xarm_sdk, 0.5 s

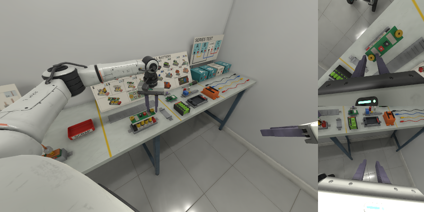R 557 -226 183, 45 36 -82, 63 -77 0, 36. L 541 285 99, 0 0 -100, -41 91 0, 36. Base. Head 27 40. Camera 146 39 515, 68 35 -64, 46 -89 0
right.set_servo_cartesian([556.9, -225.6, 182.7, 179.8, -35.0, 39.4])
right.set_gripper_position(237)
left.set_servo_cartesian([541.0, 285.3, 99.1, 179.8, 0.0, -156.1])
left.set_gripper_position(236)
base.move(0.0, 0.0, 0.0)
head.move(27.1, 39.9)

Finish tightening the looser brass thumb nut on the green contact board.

left.set_servo_cartesian([539.4, 286.0, 122.9, 180.2, 0.5, -156.0])
base.move(0.1, 0.0, 0.0)
head.move(27.0, 39.9)
